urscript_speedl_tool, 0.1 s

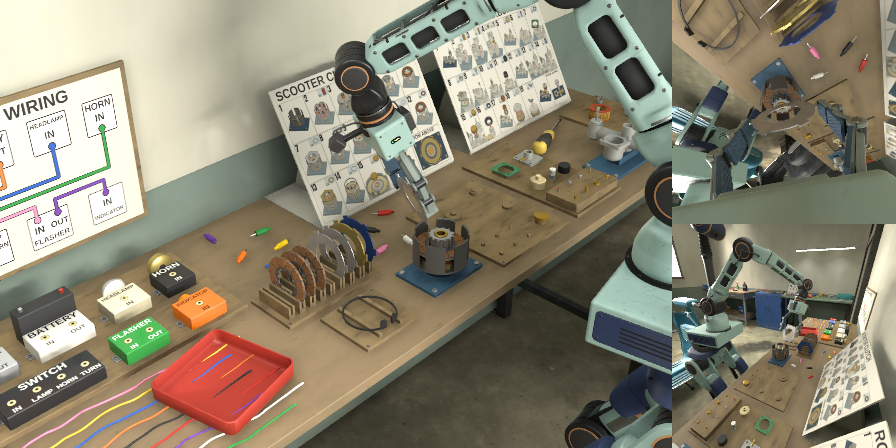R 121 780 1340, 37 92 13, -39 3 92, 108. Base. Camera 1778, -1 53 85, 100 2 0

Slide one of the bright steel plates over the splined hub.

speedl(in_tool([-0.175, -0.028, 0.125, 0.18, -0.44, 0.40]), a=5)
rq_move(64)
set_base([0.000, 0.000, 0.00])
